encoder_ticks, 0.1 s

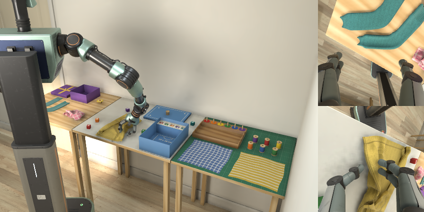R joints -45 57 82 107 -48 -120, 181 -455 835, 11 49 -86, 18 85 50, 31, tips 0 -25 146, 12 24 146, -12 24 146. L joints 24 0 77 0 -101 90, 544 237 946, 0 0 -100, 0 -100 0, 126, tips 0 75 145, 12 -74 147, -12 -74 147. Torso joints 881. Base. Camera -1449 -622 1819, 90 -3 -44, -3 -100 0
1533,2695,2978,3265,1499,688,31,0,-25,146,12,24,146,-12,24,146,2321,2048,2924,2048,898,3072,126,0,75,145,12,-74,147,-12,-74,147,881,0,0,2048

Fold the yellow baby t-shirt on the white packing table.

1555,2675,2964,3239,1483,692,31,0,-25,146,12,23,147,-12,24,146,2321,2048,2924,2047,898,3072,126,0,75,145,12,-74,147,-12,-74,147,882,0,0,2048
